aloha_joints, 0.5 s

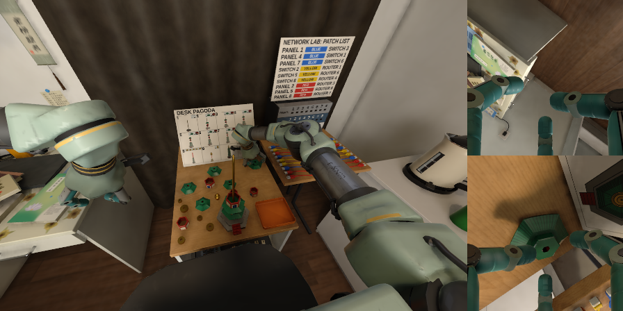R joints 87 17 -120 51 -121 81 -100, 683 -280 38, 20 -38 -91, 42 -80 42, 49, tips 0 -19 134, 34 20 147, -34 20 147. L joints 120 36 -104 132 -132 131 -77, 405 236 289, 26 43 -87, -44 -75 -50, 41, tips 0 14 133, 31 -18 147, -31 -17 147. Torso joints 331. Base. Camera 109 -20 614, 73 -18 -66, -24 -97 0
[2.093, 0.633, -1.812, 2.307, -2.297, 2.279, -1.350, 0.29, 0.000, 0.014, 0.133, 0.031, -0.018, 0.147, -0.031, -0.017, 0.147, 1.527, 0.290, -2.099, 0.883, -2.120, 1.414, -1.738, 0.34, 0.000, -0.019, 0.134, 0.034, 0.020, 0.147, -0.034, 0.020, 0.147, 0.331, 0.000, 0.000, 0.000]

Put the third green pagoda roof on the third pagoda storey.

[2.092, 0.633, -1.812, 2.307, -2.297, 2.279, -1.351, 0.28, 0.000, 0.014, 0.133, 0.031, -0.017, 0.146, -0.031, -0.018, 0.147, 1.486, 0.274, -2.093, 0.827, -2.117, 1.381, -1.748, 0.34, 0.000, -0.018, 0.134, 0.034, 0.020, 0.147, -0.034, 0.019, 0.147, 0.331, 0.000, 0.000, 0.000]
